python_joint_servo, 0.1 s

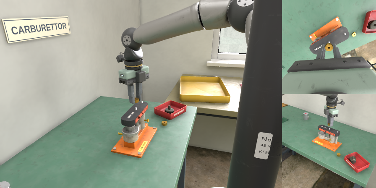R joints -23 48 57 80 -41 73 -162, 375 489 177, 1 0 -100, 90 -44 1, 25. Torso joints 486. Camera -312 202 482, 87 33 -36, 35 -94 -3
arm.servo_j([-0.395, 0.835, 0.992, 1.403, -0.712, 1.279, -2.824])
arm.gripper.move(0.025)
torso.move(0.486)

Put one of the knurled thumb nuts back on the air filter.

arm.servo_j([-0.394, 0.852, 0.987, 1.418, -0.728, 1.257, -2.846])
arm.gripper.move(0.000)
